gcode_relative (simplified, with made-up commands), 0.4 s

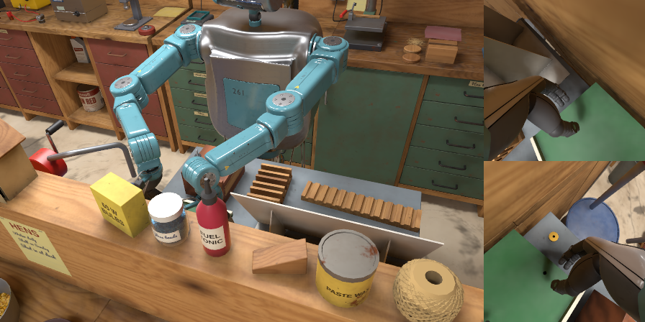R 583 -93 49, 0 59 -81, 0 -81 -59, 34, tips 15 22 124, 24 72 125, 7 71 125. L 629 64 50, 0 -46 -89, -1 -89 46, 46, tips 15 -16 124, 24 -77 125, 6 -77 125. Base. Camera 1152 414 835, -70 -32 -64, -37 93 -6

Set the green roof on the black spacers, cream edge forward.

T1 G91 G1 X0.2 Y2.2 Z-15.7 A0.0 B0.0 C0.0 S34.2
T2 G91 G1 X0.5 Y-3.0 Z-15.7 A0.0 B0.0 C0.0 S46.4
